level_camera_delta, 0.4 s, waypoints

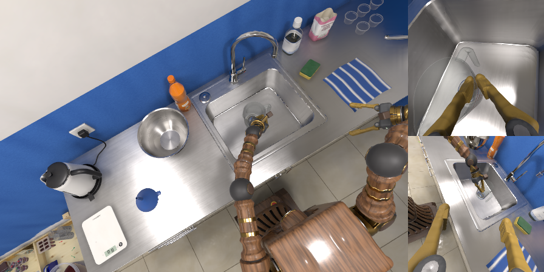R 457 915 359, -76 62 20, 15 -13 98, 100. L 146 1180 497, 33 70 64, 84 9 -53, 2. Camera 2046, -14 93 33, 99 15 0

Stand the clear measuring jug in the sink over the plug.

R500500500500500500500 L500501500500500500554
